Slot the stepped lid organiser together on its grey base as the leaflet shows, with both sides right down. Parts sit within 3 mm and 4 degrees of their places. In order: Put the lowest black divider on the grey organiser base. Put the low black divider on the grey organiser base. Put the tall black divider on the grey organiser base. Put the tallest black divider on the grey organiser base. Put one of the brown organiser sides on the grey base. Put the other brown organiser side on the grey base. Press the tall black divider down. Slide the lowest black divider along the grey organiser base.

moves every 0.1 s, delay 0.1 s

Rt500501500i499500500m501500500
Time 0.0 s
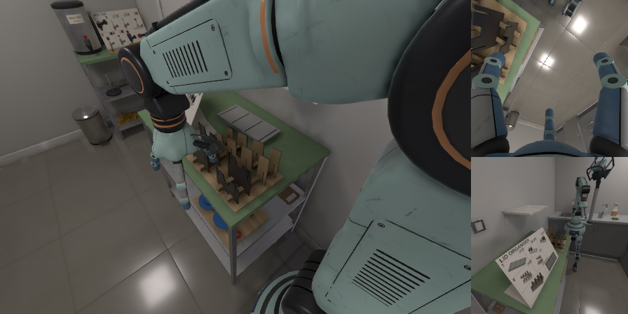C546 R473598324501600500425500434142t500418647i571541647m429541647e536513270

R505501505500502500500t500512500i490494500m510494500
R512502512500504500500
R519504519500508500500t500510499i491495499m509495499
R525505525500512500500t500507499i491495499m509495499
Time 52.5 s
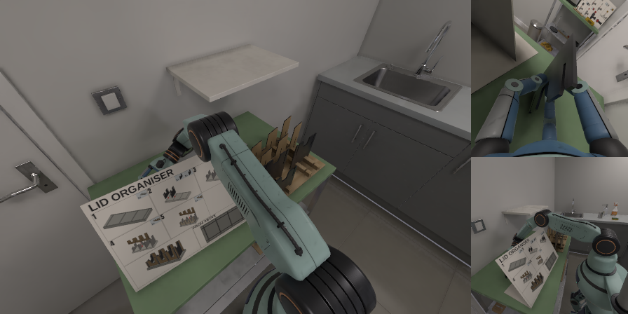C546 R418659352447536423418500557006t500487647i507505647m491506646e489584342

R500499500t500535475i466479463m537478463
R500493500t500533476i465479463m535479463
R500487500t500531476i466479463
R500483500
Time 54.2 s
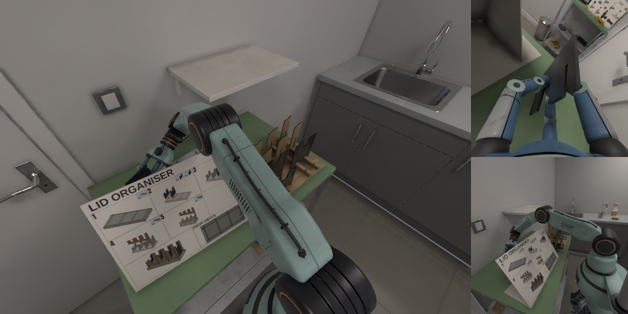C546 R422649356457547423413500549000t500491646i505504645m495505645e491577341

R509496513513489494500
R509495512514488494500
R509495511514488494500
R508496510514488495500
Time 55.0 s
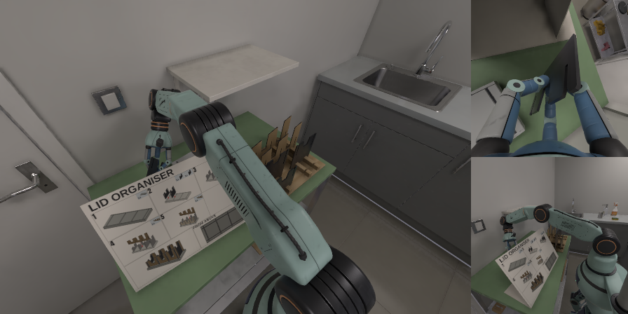C546 R431646367491580441401499515000t500491646i505504645m495505645e487575337

R507498508514488499500
R507497508515488500500
R508497508516488500500
R508498508515488500500
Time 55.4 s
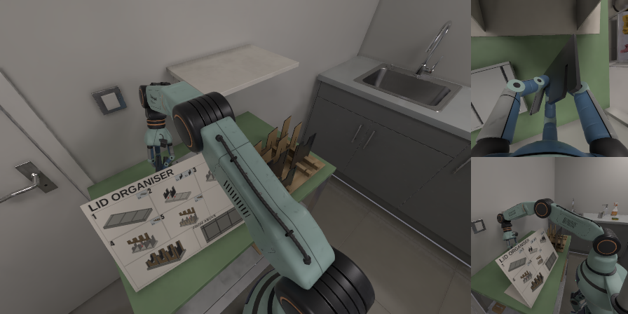C546 R435645372500591459400499496000t500491646i505504645m495505645e487566333

R507498508515488501500
R508499509515488502500
R509499509515488503500
R508499508514489504500
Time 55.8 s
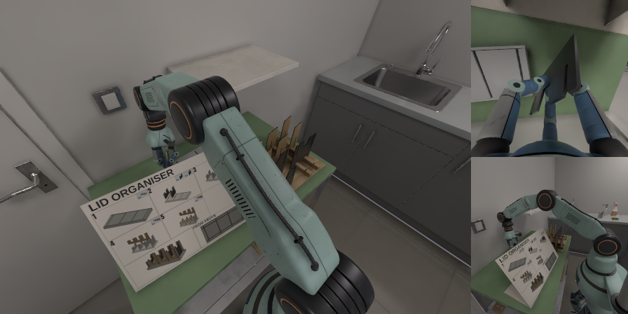C546 R438645376503598481403499477000t500491646i505504645m495505645e489556327

R508500508514489504500
R509501509514488505500
R509502509514488505500
R510503509514488506500
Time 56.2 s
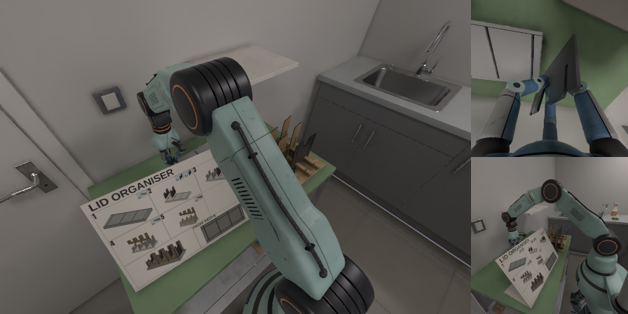C546 R442646381497600502408498460000t500491646i505504645m495505645e493546321

R510505509514488507500
R510507509513489507500
R510509509512489508500
R509511508511489508500
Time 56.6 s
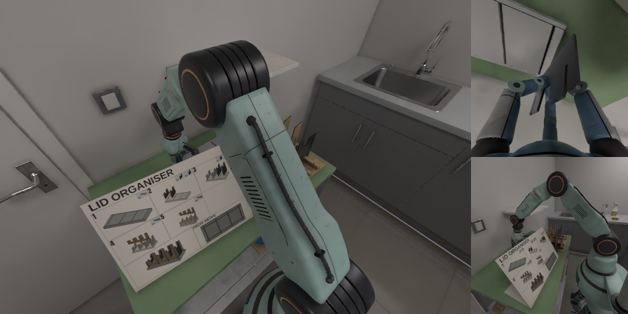C546 R445649385485597520417498444000t500491646i505504645m495505645e498539317

R508513506510490507500
R505512504507493506500
R503510503505496504500
R502506501503498502500
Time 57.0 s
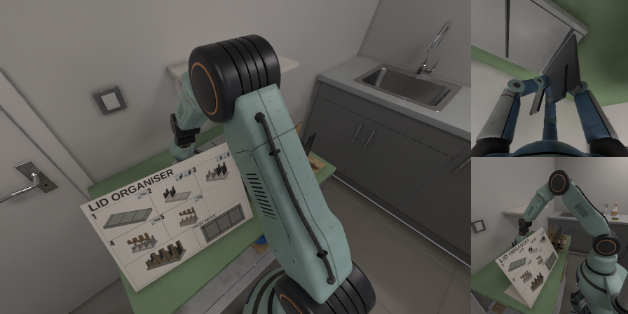C546 R448654388472592529425498433000t500491646i505504645m495505645e502537317

hold
hold
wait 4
R499501500
R497502501499499500500
